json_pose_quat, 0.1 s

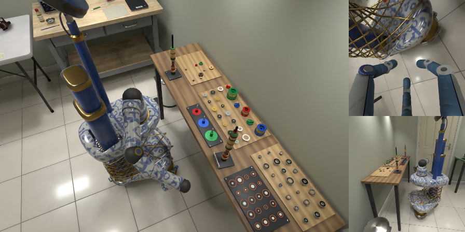R -13 -359 423, -10 61 -79, 15 -77 -62, 48, tips 0 -32 147, 28 16 146, -28 16 147. Base. Camera -251 -774 1760, 37 46 -81, 77 -63 -1
{"arm": {"position": [-0.013, -0.359, 0.423], "rotation": [0.327, -0.941, -0.087, 0.024], "gripper": 0.048, "thumb": [0.000, -0.032, 0.147], "index": [0.028, 0.016, 0.146], "middle": [-0.028, 0.016, 0.147]}, "base": [0.000, 0.000, 0.000]}

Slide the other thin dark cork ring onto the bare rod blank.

{"arm": {"position": [-0.013, -0.359, 0.405], "middle": [-0.028, 0.016, 0.146]}}
